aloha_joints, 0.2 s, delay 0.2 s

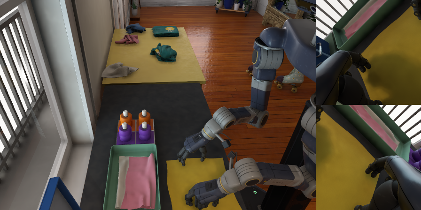R joints -84 8 45 107 -23 -79 26, 397 12 24, 1 0 -100, 99 16 1, 70, tips 15 4 124, 24 89 125, 6 89 125, -10 40 66, -21 39 60. L joints 16 -10 -7 121 10 -75 -17, 392 209 23, 1 0 -100, -99 14 -1, 70, tips 15 -4 124, 23 -89 125, 6 -89 125, -10 -40 66, -21 -39 60. Torso joints 555. Base. Camera 579 713 848, -4 -80 -60, -100 5 0
[0.277, -0.177, -0.116, 2.112, 0.173, -1.309, -0.300, 0.73, 0.015, -0.004, 0.124, 0.023, -0.089, 0.125, 0.006, -0.089, 0.125, -0.010, -0.040, 0.066, -0.021, -0.039, 0.060, -1.471, 0.141, 0.788, 1.869, -0.406, -1.383, 0.455, 0.73, 0.015, 0.004, 0.124, 0.024, 0.089, 0.125, 0.006, 0.089, 0.125, -0.010, 0.040, 0.066, -0.021, 0.039, 0.060, 0.555, 0.000, 0.000, 0.000]

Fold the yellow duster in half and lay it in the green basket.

[0.272, -0.186, -0.121, 2.099, 0.167, -1.285, -0.296, 0.73, 0.015, -0.004, 0.124, 0.023, -0.090, 0.125, 0.006, -0.090, 0.125, -0.010, -0.041, 0.066, -0.021, -0.039, 0.060, -1.471, 0.122, 0.788, 1.861, -0.396, -1.364, 0.469, 0.73, 0.015, 0.004, 0.124, 0.024, 0.088, 0.125, 0.006, 0.088, 0.125, -0.010, 0.040, 0.066, -0.021, 0.039, 0.060, 0.555, 0.000, 0.000, 0.000]
